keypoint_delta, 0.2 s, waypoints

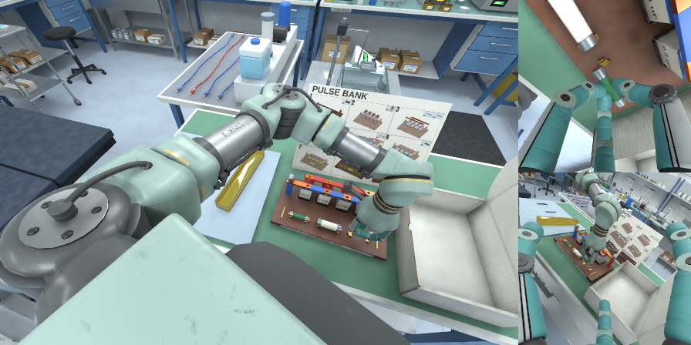R 373 305 -49, -33 12 94, 94 11 32, 142, tips 0 -82 147, 71 41 147, -71 41 147. L 280 567 245, 1 100 -1, 36 1 93, 4, tips 0 18 146, 4 -4 146, -5 -3 145. Base. Head 39 51. Camera 636, 0 78 63, 100 0 0

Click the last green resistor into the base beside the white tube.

R499500500501500501501499501 L507510498516499540486499462t500464475i462523455m537522456 B500500500
